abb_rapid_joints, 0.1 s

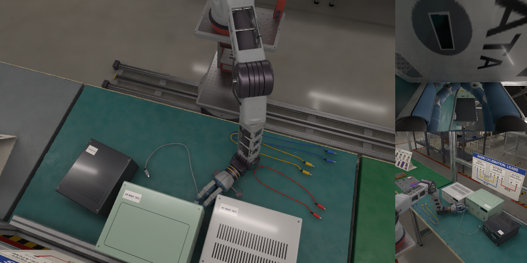R joints -24 89 76 55 -79 -12, 912 99 52, 87 -50 -3, 3 -2 100, 0, tips 18 -3 145, 18 6 147, -18 7 145, -18 -9 146. Torso joints 564. Base. Camera 1059 192 1092, -37 -17 -91, -31 95 -6
MoveAbsJ [-23.5,88.9,76.0,54.7,-79.2,-12.0], vmax, fine, tool0;
g_MoveTo 0.0;
Set_thumb [18.4,-3.3,145.4];
Set_index [18.4,5.9,146.7];
Set_middle [-18.4,7.2,145.5];
Set_ring [-18.4,-8.9,145.6];
Set_torso [563.9];
Set_base [0.0,0.0,0.0];

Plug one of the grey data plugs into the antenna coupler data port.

MoveAbsJ [-23.5,88.9,75.8,54.6,-78.9,-12.1], vmax, fine, tool0;
g_MoveTo 6.5;
Set_thumb [18.4,-14.0,146.0];
Set_index [18.4,13.3,146.1];
Set_middle [-18.4,13.8,146.0];
Set_ring [-18.4,-13.4,146.1];
Set_base [0.0,0.1,0.0];
